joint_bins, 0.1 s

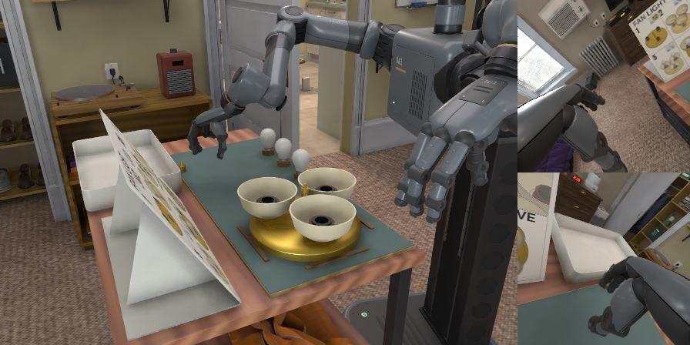R joints 96 46 -98 105 59 -83 118, 632 -71 100, 8 -4 -100, 83 -55 8, 53, tips 16 12 123, 27 81 124, 6 81 125, -13 40 66. L joints -24 67 64 121 75 -101 21, 351 572 277, 0 0 -100, -94 -35 0, 96, tips 17 13 122, 29 -106 123, 6 -107 125, -18 -107 121. Torso joints 575. Camera 630 1012 518, -11 -90 -41, -99 13 -3

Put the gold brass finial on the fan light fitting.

126 125 129 119 132 122 134 140 128 128 128 128 128 128 128 128 128 128 128 128 128 128 128 128 128 128 128 255 128 128 128 128 128 128 128 128 128 128 128 128 128
